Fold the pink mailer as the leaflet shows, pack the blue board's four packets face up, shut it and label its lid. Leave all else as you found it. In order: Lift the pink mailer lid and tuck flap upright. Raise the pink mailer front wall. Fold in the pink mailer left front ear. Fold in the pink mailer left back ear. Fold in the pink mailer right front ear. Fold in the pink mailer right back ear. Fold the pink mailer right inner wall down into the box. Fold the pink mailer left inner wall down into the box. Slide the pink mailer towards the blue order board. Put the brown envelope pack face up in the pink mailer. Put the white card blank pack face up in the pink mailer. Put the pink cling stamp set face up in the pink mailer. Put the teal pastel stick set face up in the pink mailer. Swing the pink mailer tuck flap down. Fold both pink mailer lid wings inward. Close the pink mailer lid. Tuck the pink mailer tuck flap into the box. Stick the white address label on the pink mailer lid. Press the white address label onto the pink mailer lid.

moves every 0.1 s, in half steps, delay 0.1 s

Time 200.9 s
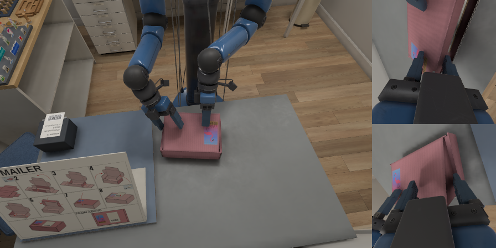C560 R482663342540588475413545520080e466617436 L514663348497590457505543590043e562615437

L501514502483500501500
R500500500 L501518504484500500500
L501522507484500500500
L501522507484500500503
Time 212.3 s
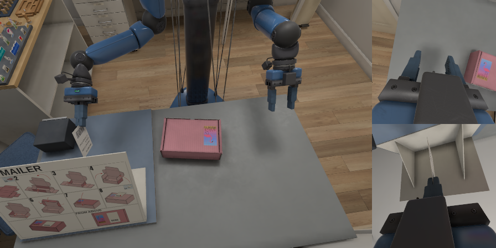C560 R406646334503544410600504505000e465617438 L577641346508576436401501488056e573617461

R538510505527464558500
R536510509527464558500
R534510513526464556500
R533506514528464555500
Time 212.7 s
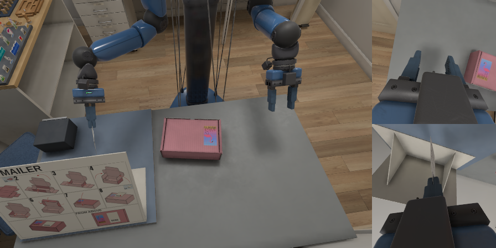C560 R415649335502563423583543537000e467617440 L577641346508576436401501488056e573617461

R532504517529462557500
R532502520528462555500
R532500520526462554500
R532498520529460554500
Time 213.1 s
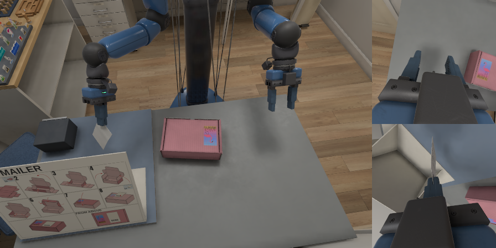C560 R422650339491577437544559567000e468617443 L577641346508576436401501488056e573617461

R535496520529458554500
R537494519528458552500
R538492518528458549500
R542492517528458549500
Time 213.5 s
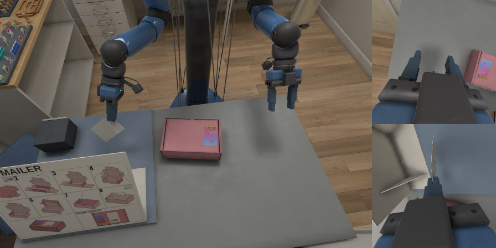C560 R430649343475583450495550586000e469617447 L577641346508576436401501488056e573617461

R546492514527456551500
R549490512525456549500
R550488508525456549500
R555490504525456549500
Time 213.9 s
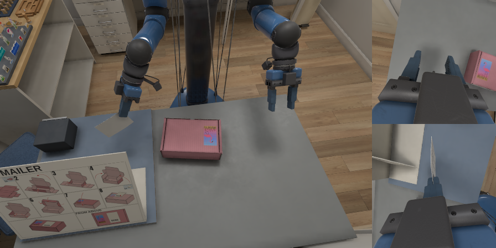C560 R440647346458580457451520585000e467617450 L577641346508576436401501488056e573617461

R559492503525456549500
R562494500524458550500
R566494498522458549500
R568496498522460549500
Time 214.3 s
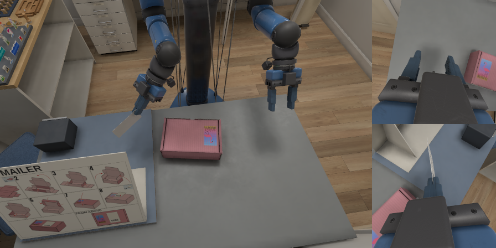C560 R453645347444569455425480563000e463617449 L577641346508576436401501488056e573617461

R570500497522462552500
R573504497521464553500
R574508498521464553500
R575512503519466554500
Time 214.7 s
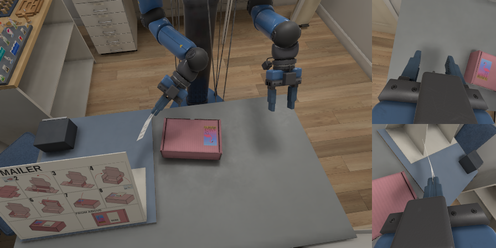C560 R469645346434553447427441533000e464617443 L577641346508576436401501488056e573617461

R575516506519470554500
R572524508520472556500
R570528509520474556500
R561530511519476554500
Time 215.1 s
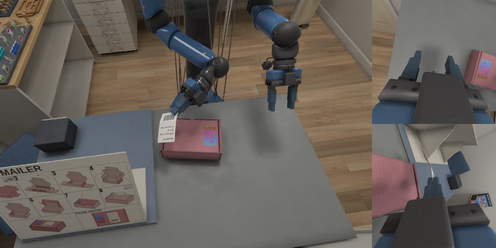C560 R486649347429532437455411506000e469617437 L577641346508576436401501488056e573617461

R553532511517480548500
R542530510515486540500
R530524509513490531500
R515514506507494518500
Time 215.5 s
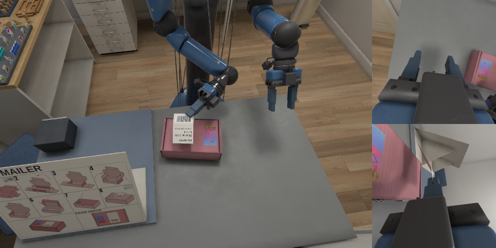C560 R498655349431514429491401489000e478616432 L577641346508576436401501488056e573617461

R503504503502498506500
hold
hold
hold
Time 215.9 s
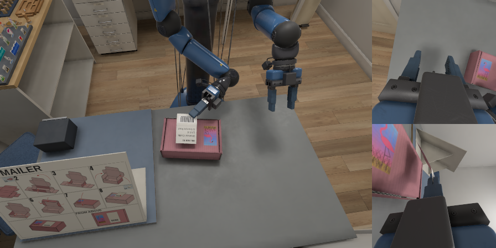C560 R500657350432510428500401486000e480616431 L577641346508576436401501488056e573617461

R502522499
R502544499500502500500
R502544499
R500536500
